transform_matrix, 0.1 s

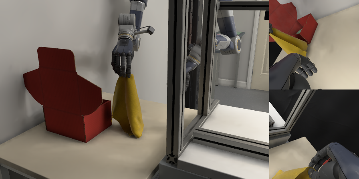R 595 12 247, 16 7 -98, 90 40 17, 0, tips 16 42 122, 21 56 125, 5 56 125, -13 52 122, -28 54 109. L 367 136 131, 0 0 -100, -67 74 0, 40, tips 15 -19 124, 21 -74 125, 4 -74 126, -12 -75 122, -28 -76 109. Base. Camera 1452 559 549, -81 -49 -34, -51 86 -3
right matrix: -0.405 0.901 0.157 0.595 0.914 0.398 0.074 0.012 0.005 0.174 -0.985 0.247; gripper: 0.000; thumb: 0.016 0.042 0.122; index: 0.021 0.056 0.125; middle: 0.005 0.056 0.125; ring: -0.013 0.052 0.122; little: -0.028 0.054 0.109
left matrix: -0.738 -0.674 -0.005 0.367 -0.674 0.738 -0.002 0.136 0.005 0.001 -1.000 0.131; gripper: 0.040; thumb: 0.015 -0.019 0.124; index: 0.021 -0.074 0.125; middle: 0.004 -0.074 0.126; ring: -0.012 -0.075 0.122; little: -0.028 -0.076 0.109
base: 0.000 0.000 0.000

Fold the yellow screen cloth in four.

right matrix: -0.405 0.901 0.157 0.595 0.914 0.398 0.075 0.012 0.005 0.174 -0.985 0.248; thumb: 0.016 0.049 0.120; index: 0.021 0.051 0.123; middle: 0.005 0.055 0.124; ring: -0.013 0.053 0.122
left matrix: -0.738 -0.674 -0.005 0.366 -0.674 0.738 -0.002 0.136 0.005 0.001 -1.000 0.131; thumb: 0.015 -0.020 0.124; middle: 0.004 -0.074 0.125; ring: -0.012 -0.074 0.122
